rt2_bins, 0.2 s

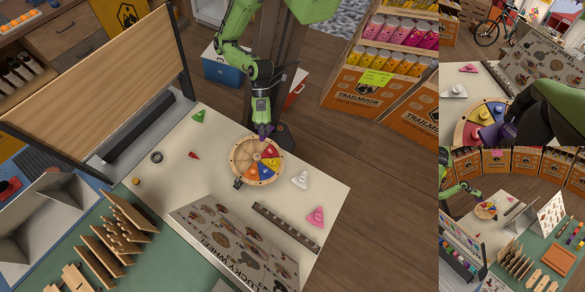R 337 -213 184, 10 10 -99, 95 -32 6, 22, tips 15 25 124, 24 63 125, 6 63 125, -10 43 56. Base. Camera 714 -437 849, -46 5 -89, 22 97 -6

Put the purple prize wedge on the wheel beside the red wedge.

0 128 128 120 128 128 128 234 128 128 128 128 128 128 128 128 128 128 128 128 128 128 128
